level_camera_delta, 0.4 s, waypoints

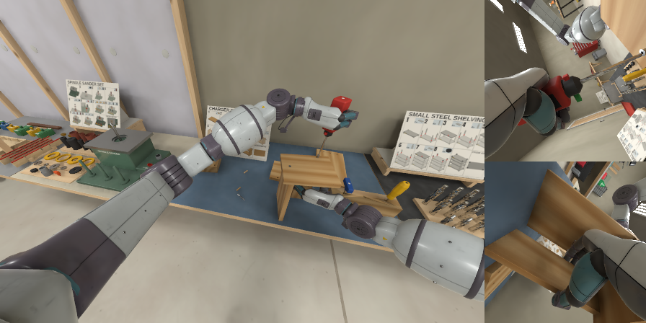R 282 519 492, -2 0 100, -100 2 -2, 74, tips 21 8 154, 29 102 155, 6 103 154. L 373 243 516, 96 5 29, -29 12 95, 0, tips 13 -56 141, 27 -38 131, 8 -43 97. Base. Head 13 41. Camera 1442, 0 66 76, 100 0 0

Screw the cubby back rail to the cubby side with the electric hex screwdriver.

R500499499500500500485t502544492i500473495m500486497 L498500498500500501500t504480491i499504497m501504496 B500500500
